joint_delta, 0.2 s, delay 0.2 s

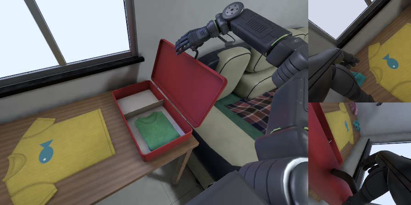R joints 108 69 -100 62 140 -72 -113, 584 -446 363, 62 5 -78, 0 100 7, 77, tips 13 -6 104, 18 84 105, 3 84 105, -11 84 102, -23 83 88. L joints 10 99 7 125 85 -68 39, 436 353 349, 0 0 -100, -100 0 0, 81, tips 13 10 103, 18 -89 104, 3 -90 105, -11 -90 102, -24 -88 86. Torso joints 717. Base. Head -28 45. Camera 125 -38 630, 62 -33 -71, -47 -88 0

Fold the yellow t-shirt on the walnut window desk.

R510504503506493493511502t500499500i500501500m500501500r500501500l500501499 L501499499500500499500500 E501500
